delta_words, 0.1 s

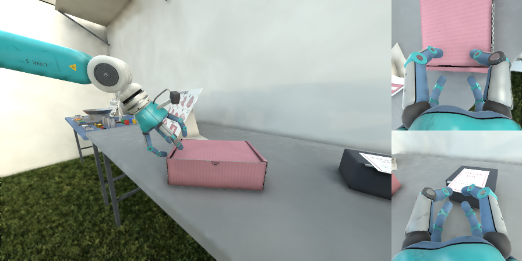R 401 147 199, 18 13 98, 63 75 -21, 26, tips 0 -19 124, 20 0 123, 0 21 123, -21 0 123. L -63 127 353, 53 81 26, 52 -7 -85, 63, tips 0 38 123, 39 0 124, 0 -39 123, -39 0 124. Base. Head 10 14. Camera 225, 0 25 97, 100 0 0

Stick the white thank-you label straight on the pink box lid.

R right 16 down 1 away 21 tipaway 0 close 9t500506500i495500500m500495500r504500500 L right 11 up 29 away 6 tipnear 3 ccw 1 tipright 1 close 9t500496499i494500499m500506499r506500499 B500500500
